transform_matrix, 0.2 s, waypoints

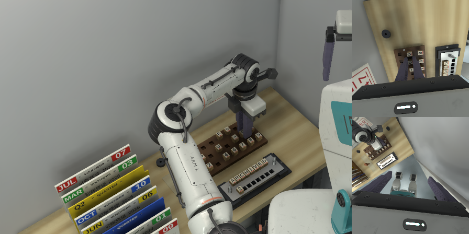R 440 -32 1188, 0 0 -100, 0 -100 0, 128. L 569 219 814, 0 0 -100, -77 -64 0, 16. Camera -490 200 2149, 63 13 -76, 10 -99 -9
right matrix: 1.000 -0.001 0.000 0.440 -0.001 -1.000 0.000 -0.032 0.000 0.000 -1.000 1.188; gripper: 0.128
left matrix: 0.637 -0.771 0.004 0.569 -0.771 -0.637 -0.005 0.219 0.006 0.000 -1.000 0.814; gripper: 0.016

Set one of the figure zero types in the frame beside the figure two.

left matrix: 0.637 -0.771 0.004 0.569 -0.771 -0.637 -0.003 0.219 0.005 -0.001 -1.000 0.829; gripper: 0.000
